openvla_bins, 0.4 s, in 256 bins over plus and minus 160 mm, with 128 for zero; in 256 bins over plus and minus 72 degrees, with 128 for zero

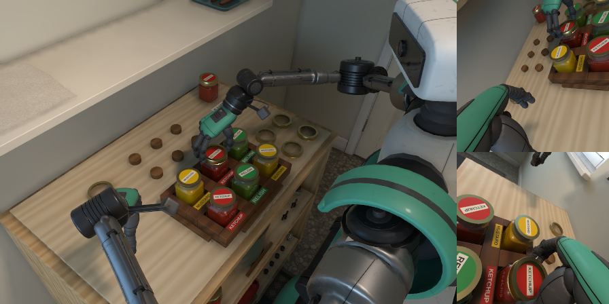R -37 1 991, -4 73 69, -87 31 -38, 67, tips 15 7 124, 24 88 125, 6 89 125, -10 43 56, -22 42 51. L -198 157 728, -4 72 69, 15 69 -71, 90, tips 15 6 124, 24 -99 126, 6 -99 126, -10 -40 66, -22 -39 59. Base. Camera 812, 4 -72 -69

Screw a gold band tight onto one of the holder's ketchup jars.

128 129 128 125 187 183 137 128 127 129 128 128 128 128 128 128 128 128 128 128 128 128 128 128 128 128 128 128 238 128 128 128 128 128 128 128 128 128 128 128 128 128 128 128 128 128 128
